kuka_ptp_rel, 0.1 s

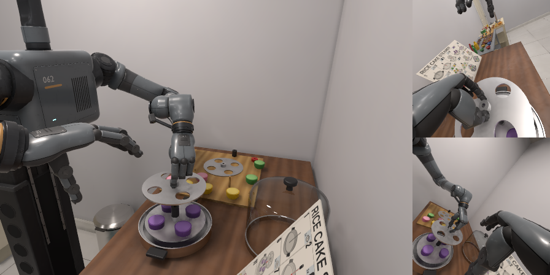R joints -7 46 35 130 109 -80 -34, 436 -290 332, 25 44 -86, 44 75 50, 96, tips 17 -13 122, 29 106 123, 6 107 125, -18 107 121. L joints 48 43 -56 119 61 -63 16, 479 -45 178, -10 -5 -99, -47 88 0, 8, tips 16 -29 123, 25 -63 125, 6 -45 63, -14 -43 57. Torso joints 762. Base. Camera 705 -627 544, -22 91 -35, 97 24 1

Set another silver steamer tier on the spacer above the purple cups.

L: PTP_REL {A1 -0.24, A2 -0.07, A3 -0.23, A4 -0.13, A5 -0.31, A6 0.25, A7 -0.10}
L: GRIP(0.0)
L: SET_thumb({thumb_x -1.2, thumb_y 0.1, thumb_z 0.1})
